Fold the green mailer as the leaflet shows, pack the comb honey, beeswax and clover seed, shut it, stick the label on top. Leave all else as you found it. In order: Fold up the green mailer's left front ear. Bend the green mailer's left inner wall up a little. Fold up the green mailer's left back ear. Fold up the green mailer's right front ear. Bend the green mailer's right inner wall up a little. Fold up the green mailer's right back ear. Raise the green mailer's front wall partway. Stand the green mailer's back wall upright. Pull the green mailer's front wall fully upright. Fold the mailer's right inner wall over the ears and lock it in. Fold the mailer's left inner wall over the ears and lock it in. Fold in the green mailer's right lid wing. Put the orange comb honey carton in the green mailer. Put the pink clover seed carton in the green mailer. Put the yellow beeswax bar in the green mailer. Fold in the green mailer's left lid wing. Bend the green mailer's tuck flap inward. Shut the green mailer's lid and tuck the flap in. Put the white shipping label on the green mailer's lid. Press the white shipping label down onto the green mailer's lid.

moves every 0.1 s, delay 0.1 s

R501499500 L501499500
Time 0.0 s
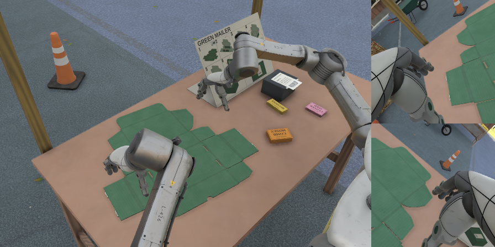C542 R526695497500600500426500568104t509490633i525612635m507613635r489613631e627661506 L464682397500600500574500432104t509510633i525388635m506387635r489387631e477675302

R501498500 L501498500
R501496499e498498500 L501495499e499498502
R501492499e499494500 L501492499e499494501
R501488499e499490500 L502488499e499489501
R502485500e499487500 L502485500e499486502
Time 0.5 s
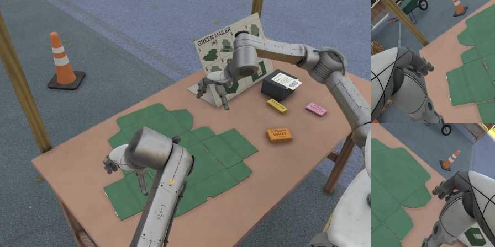C542 R526693497500600500426500568104t509490633i525612635m507613635r489613631e627660506 L464680397500600500574500432104t509510633i525388635m506387635r489387631e477674302

R502481500e499483500 L501481500e499483502
R501478500e498480500 L501478500e499480503
R501475500e498478500 L501474500e499478503
R501472500e498476499 L501471500e499476503
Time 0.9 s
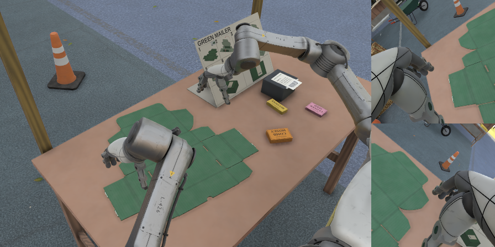C542 R526686497500600500426500568104t509490633i525612635m507613635r489613631e627653506 L464673397500600500574500432104t509510633i525388635m506387635r489387631e477666302

R501472500e498477499 L501472499e499477504
R501475499e498479500 L502476499e499479503
R501477499e498479500 L502476500e499479502
R501477500e499479500 L501477500e499479502
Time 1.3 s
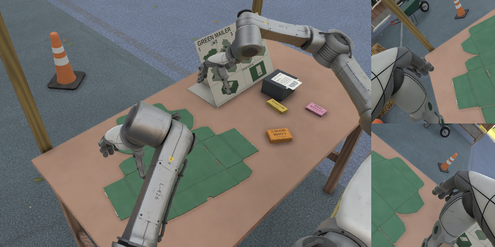C542 R526675497500600500426500568104t509490633i525612635m507613635r489613631e626643505 L464662397500600500574500432104t509510633i525388635m506387635r489387631e477656303

R502477500e499479500 L501477500e499479502
R502477500e499479500 L502477500e499479502
R501477499e498479500 L502476500e499478503
R501476499e498478500 L501475499e499478502
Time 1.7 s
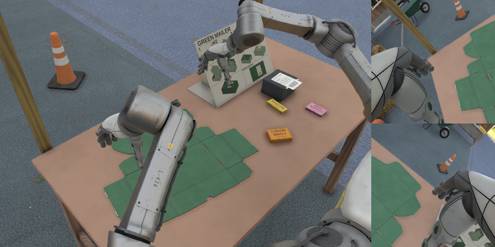C542 R526666498500600500426500568104t509490633i525612635m507613635r489613631e627633505 L464653397500600500574500432104t509510633i525388635m506387635r489387631e477647303

R501475500e498478500 L501475499e499478502
R501475500e498478500 L501475499e499477502
R501477500e498478500 L502476500e499478502
R502477499e499478500 L502476500e499478502
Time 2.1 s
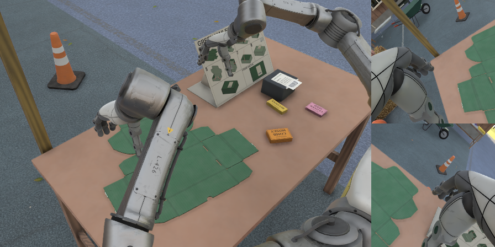C542 R526656498500600500426500568104t509490633i525612635m507613635r489613631e626623505 L464643397500600500574500432104t509510633i525388635m506387635r489387631e477637303

R502475500e499478500 L502476500e499478503
R501476500e498478500 L501476500e499478502
R501476500e498478500 L501476500e499478502
R501476499e498478500 L501475499e499478502
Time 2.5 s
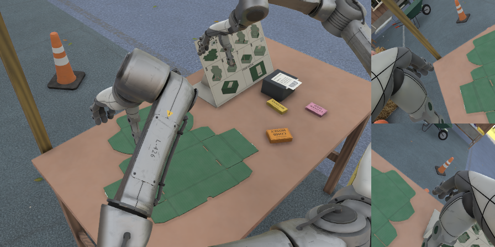C542 R526646498500600500426500568104t509490633i525612635m507613635r489613631e627614505 L464633397500600500574500432104t509510633i525388635m506387635r489387631e477627303

R502475499e498477500 L502475499e499478503
R502475499e498477500 L502475500e499477503
R502475500e498478500 L502475500e499477503
R501474500e498477500 L501474500e499477503
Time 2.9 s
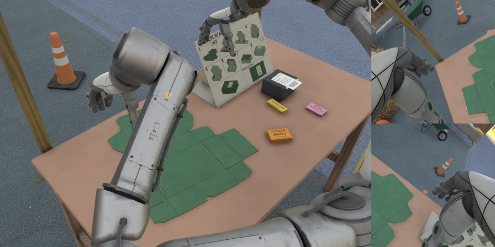C542 R526636497500600500426500568104t509490633i525612635m507613635r489613631e627604505 L464624397500600500574500432104t509510633i525388635m506387635r489387631e477617303

R501475500e498477500 L501475500e499477502
R501475499e498477500 L501475499e499477502
R502476499e498478500 L502475499e499477502
R502475500e498478500 L502475499e499478503
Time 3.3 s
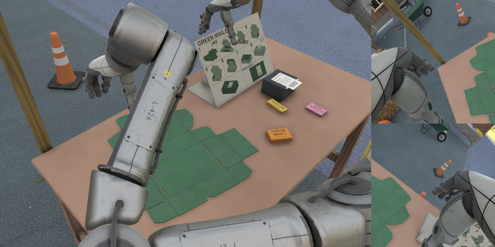C542 R526626497500600500426500568104t509490633i525612635m507613635r489613631e627594505 L464613397500600500574500432104t509510633i525388635m506387635r489387631e477607303

R502476500e498478500 L502476500e499478503
R501475500e498477500 L502475500e499478503
R501475500e498477500 L501475500e499477503
R501475499e498477500 L501475500e499477503
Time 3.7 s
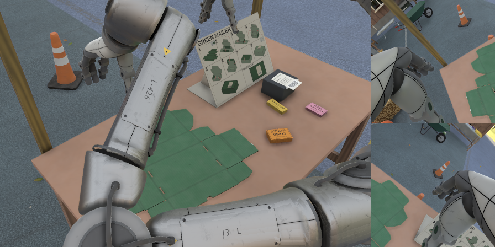C542 R526616498500600500426500568104t509490633i525612635m507613635r489613631e627584505 L464604397500600500574500432104t509510633i525388635m506387635r489387631e477597303

R502477499e498479500 L502477499e499478502
R502480499e498480500 L502479499e499480501
R502484500e499483501 L502483499e499482501
R501487500e498487500 L501487500e499487502
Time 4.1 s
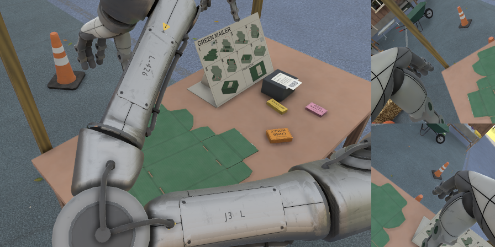C542 R526607497500600500426500568104t509490633i525612635m507613635r489613631e627574505 L464594397500600500574500432104t509510633i525388635m506387635r489387631e477588302

R501490500e498492500 L501491500e500491503
L501494500e499497503
hold
hold
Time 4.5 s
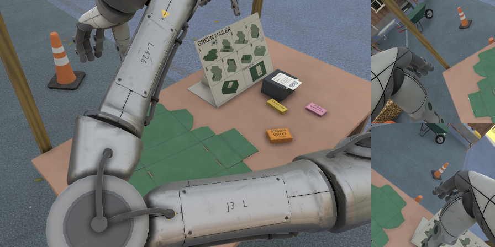C542 R525603497500600500426500568104t509490633i525612635m507613635r489613631e627570506 L464591397500600500574500432104t509510633i525388635m506387635r489387631e477583302

hold
hold
B501504498
B504516493
B508531485
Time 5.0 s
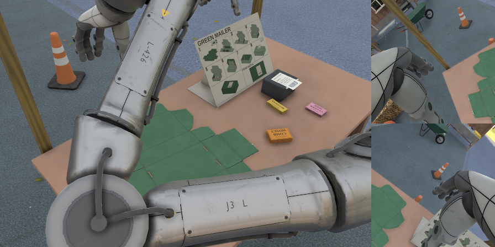C542 R526603498500600500426500568104t509490633i525612635m507613635r489613631e627570505 L464590398500600500574500432104t509510633i525388635m506387635r489387631e477583302

B511542480
B512545479
B510541482
B507528487
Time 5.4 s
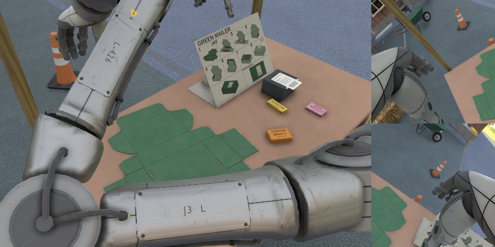C542 R519604494500600500430500571104t509490633i525612635m507613635r489613631e620570497 L452591397500600500570500429104t509510633i525388635m506387635r489387631e461583301

hold
R512498505
hold
hold
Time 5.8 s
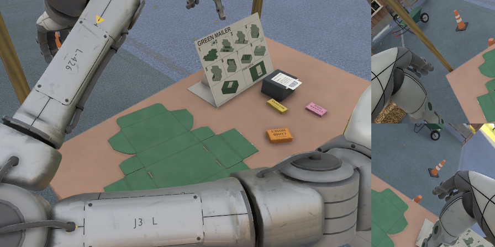C542 R516603492500600500431500573104t509490633i525612635m507613635r489613631e619570493 L447591397501600500569500427104t509510633i525388635m506387635r489387631e453583302

hold
hold
hold
hold
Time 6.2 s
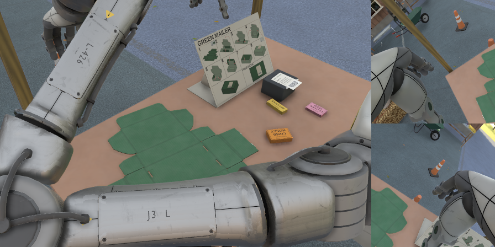C542 R517603492500600500432500573104t509490633i525612635m507613635r489613631e618570493 L447590397500600500569500427104t509510633i525388635m506387635r489387631e454583301

hold
L505498501
L502499500
Li499500500m500503500
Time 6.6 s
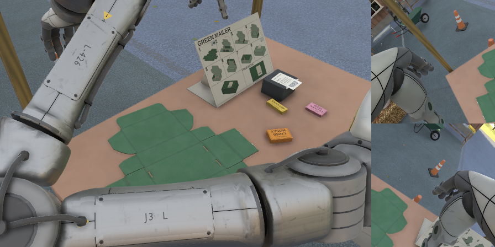C542 R517603492500600500432500573104t509490633i525612635m507613635r489613631e618570493 L448590397500600500568500427104t509510633i525388635m506387635r489387631e454583301

Li497500500m499521497r499514501
Li494500500m499551481r499542493
Li493500500m500559454r500565465
Lm501541451r501553446
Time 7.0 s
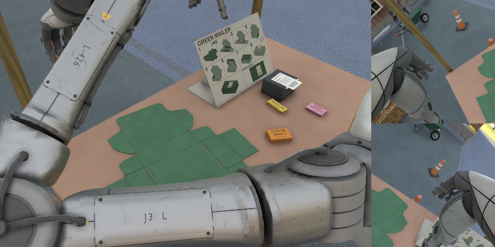C542 R516603492500600500432500573104t509490633i525612635m507613635r489613631e618570493 L447591397500600500569500427094t509510633i522388635m506412631r488405632e454583301

Lm501515466r502526453
Lr501505476
Lm500500496r501501492
Lr500499495
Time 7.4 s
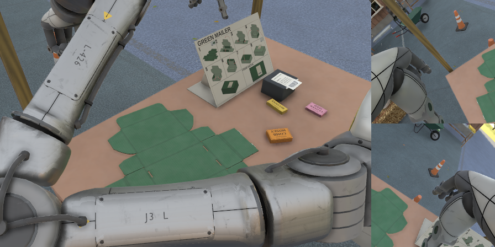C542 R517603492500600500432500573104t509490633i525612635m507613635r489613631e618570493 L447590397500600500569500427073t509510633i517389635m506453582r489457577e454583301

Ri499500500m500497500 Lr500499496
Ri497500500m499479497r499486501
Ri494500500m499449481r499458493
Ri493500499m500441454r500435464
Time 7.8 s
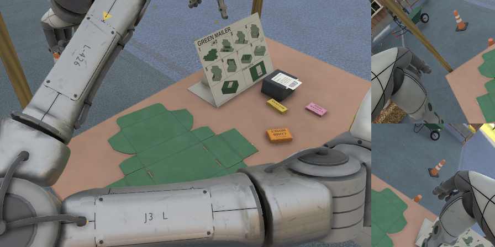C542 R517603492500600500432500573103t509490633i524612635m506606635r488610632e618570493 L447590397500600500568500427073t509510633i517389635m506453580r489456572e454583301

Rm501459451r501448445
Rm501485466r502474453
hold
Rm500500496r501499493
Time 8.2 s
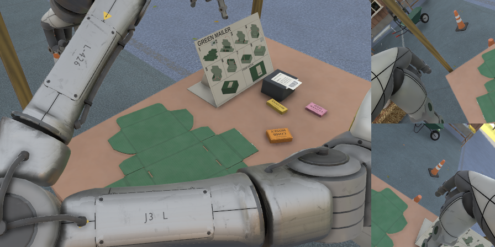C542 R517603492500600500432500573074t509490633i517612634m506547584r489543581e618570493 L447590397500600500568500427073t509510633i517389635m506453580r489456571e454583301

Rr500501495
hold
hold
L505520499498502499500t500496501i499502501
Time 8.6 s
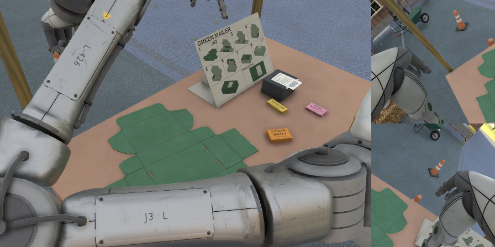C542 R517603492500600500432500573074t509490633i517612634m506547581r489544572e618570493 L447590397500600500569500427073t509510633i517389635m506453580r489456571e454583301

L509541498496504498500t501492501i499506501
L511552497495505497500t502490501i500509501
L511551497495504497500t502489500i500510500
L511552498496504497500t500498500i500502500
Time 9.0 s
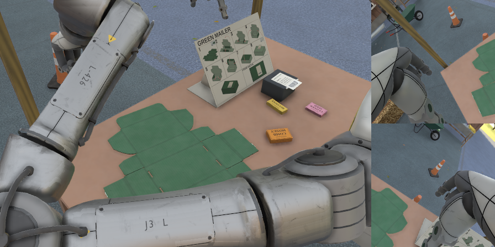C542 R517603492500600500432500573074t509490633i517612634m506547581r489544572e618570493 L450604396503600495565495424062t510502634i516396636m506453580r489456571e454589298

L511552498496505497500t500493501i500508501m500500498r500500499
L511551498495505497500t500500499i500500499m501500500r500501500
L511551498495505497500t500499499i500501499r500500501
L511551499495504497500t500500499i500500499m500500501r500500501
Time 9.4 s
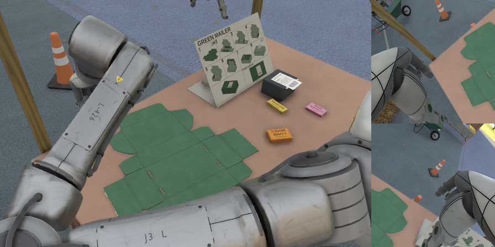C542 R517603492500600500432500573074t509490633i517612634m506547581r489544572e618570493 L454626395506599488560487421051t511495635i516404636m507453579r489457571e454598296

L510551498495504497500t500493500i500508500r500499500
L511551498495505497500t501481500i501520500m500500497r500500497
L511552498496505497500t500499500i500499500m500501500r500500499
L511551498496505497500t499505500m500500501
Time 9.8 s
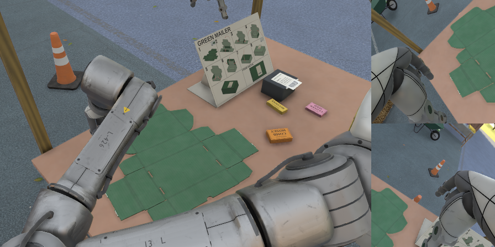C542 R517603492500600500432500573074t509490633i517612634m506547581r489544572e618570493 L458648394510598480554478418041t512489634i517411636m507453580r489456571e455609296

L510551498496504497500r500500501
L510551498495504497500r500500501
L511552498495504497500
L511552498495505498500
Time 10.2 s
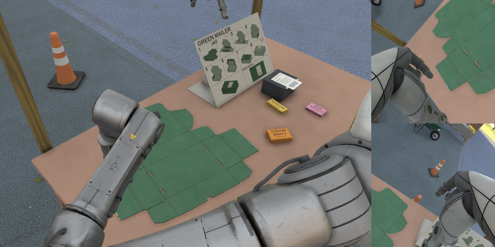C542 R517603492500600500432500573074t509490633i517612634m506547581r489544572e618570493 L462669394513595473547470417049t511494634i516404635m507453581r489457571e457620297

L511551498496505498500
L511551498496505497500
L511551498496504497500
L510552498495504497500
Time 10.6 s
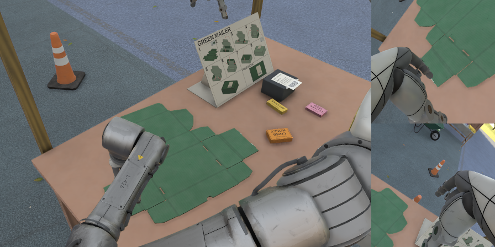C542 R517603492500600500432500573074t509490633i517612634m506547581r489544572e618570493 L466691393515593465540462416050t511494634i516404635m507453581r489457571e461631300

L510548498496504498500e508521512
L507530499498503499500
L503510499
L501500499
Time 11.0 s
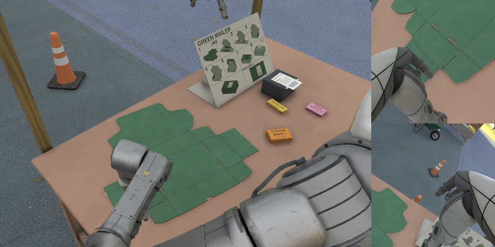C542 R517603492500600500432500573074t509490633i517612634m506547581r489544572e618570493 L470710392517590459533456417050t511494634i516404635m507453581r489457571e464639303

hold
hold
hold
L501498499
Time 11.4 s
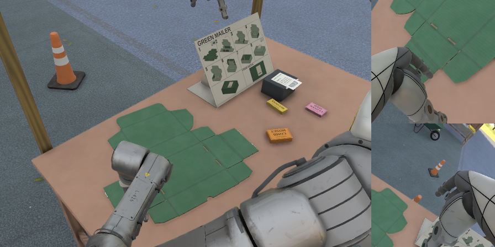C542 R517603492500600500432500573074t509490633i517612634m506547581r489544572e618570493 L470710392516590459534456417050t511494634i516404635m507453581r489457571e464640303

L501497499
hold
hold
hold
hold
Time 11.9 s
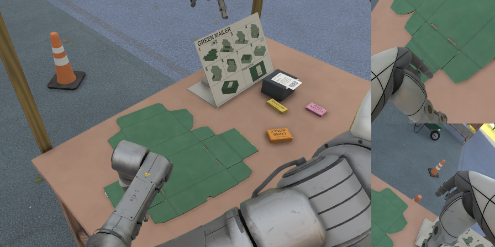C542 R517603492500600500432500573074t509490633i517612634m506547581r489544572e618570493 L470710392516590460534456417050t511494634i516404635m507453581r489457571e464639303

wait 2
R501501498499500500500
R499505494496500501500
R496513488492500502500
R494522481486500503500e498516503
R492530474479501504500e497519503
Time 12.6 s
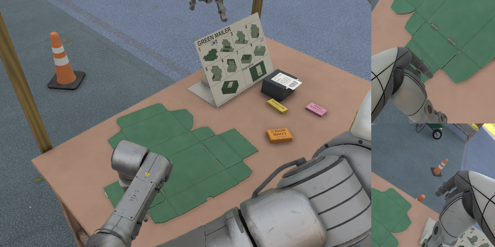C542 R516606490499600494432503573074t509490633i517612634m506547581r489544572e618572493 L470709392516590460534456417050t511494634i516404635m507453581r489457571e464639303

R490534467473502505500e498527504
R488535461467504506500e497534504
R487534456460508507500e499541504
R485531455454512506500e500545503
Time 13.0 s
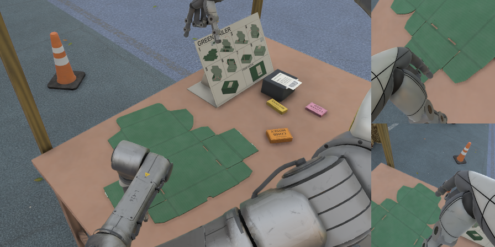C542 R511619475492591460433525570074t509490633i517612634m506547581r489544572e617581495 L470710392516590460534456417050t511494634i516404635m507453581r489457571e464640303

R483525458449517506500e501550501
R480518464444522504500e505553499
R476509473438528503500e505557496
R470499485433534500500e505559492
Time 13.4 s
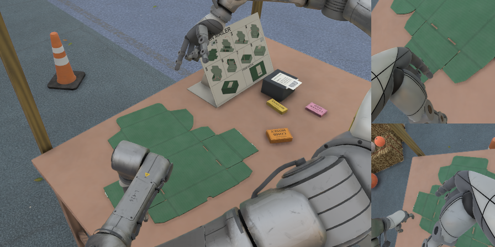C542 R502628456472544415444564552074t509490633i517612634m506547581r489544572e618600495 L470710392516590460534456417050t511494634i516404635m507453581r489457571e464640303

R466490498427538497500e503560488
R466485510423539494500e501558485
R468485520421538491500e498553483
R473490527421535488500e494547482
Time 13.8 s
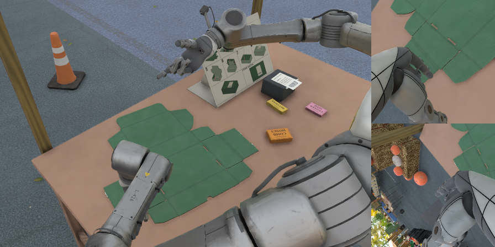C542 R487622455430465438460592493074t509490633i517612634m506547581r489544572e619622491 L470710392516590460534456417050t511494634i516404635m507453581r489457571e464639303

R479502531421533486500e492542481
R487521533422531484500e492541479
R494543533424530482500e493539478
R502567528427529479500e494538477
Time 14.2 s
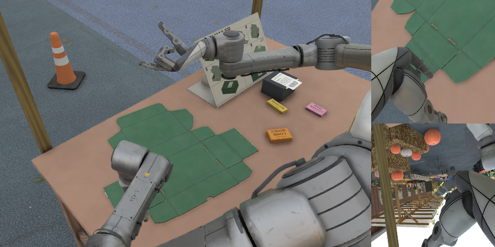C542 R476622471412461527455550426074t509490633i517612634m506547581r489544572e617638485 L470709392516590460534456417050t511494634i516404635m507453581r489457571e464639303

R510582521432529477500e496536476
R519594509437528473500e497533476
R527596494442525471500e499530477
R533592480448523471500e499526478
